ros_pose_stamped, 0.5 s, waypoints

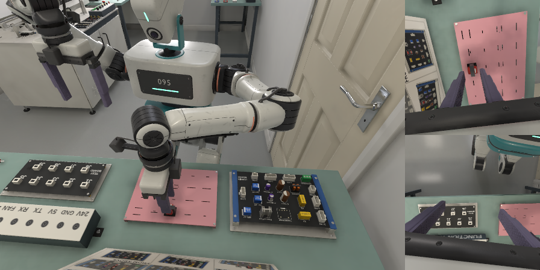R 334 -165 241, 0 0 -100, 0 100 0, 128. L 502 135 77, 0 0 -100, -98 -18 0, 36. Base. Camera 753 302 583, -70 -19 -69, -25 97 -1
right_pose: {position: {x: 0.3339, y: -0.1650, z: 0.2413}, orientation: {x: 0.000, y: 1.000, z: 0.000, w: 0.000}}
right_gripper: {position: 0.1280}
left_pose: {position: {x: 0.5018, y: 0.1351, z: 0.0775}, orientation: {x: 0.768, y: -0.641, z: 0.002, w: 0.001}}
left_gripper: {position: 0.0362}
base: {forward: 0.0000, left: 0.0000, turn_left: 0.000}

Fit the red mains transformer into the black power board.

left_pose: {position: {x: 0.5022, y: 0.1352, z: 0.0345}, orientation: {x: 0.768, y: -0.641, z: 0.001, w: 0.001}}
base: {forward: -0.0001, left: 0.0000, turn_left: 0.000}
